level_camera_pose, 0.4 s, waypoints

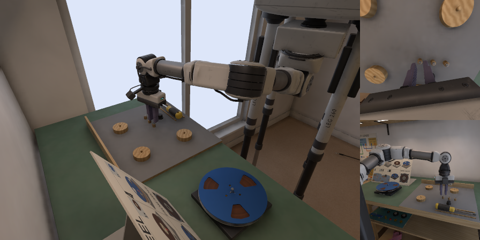R -116 469 733, 0 100 0, -81 0 59, 18. Camera 520, -1 55 84, 100 1 0
R471617433500600500419500559018

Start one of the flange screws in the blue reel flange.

R471621433
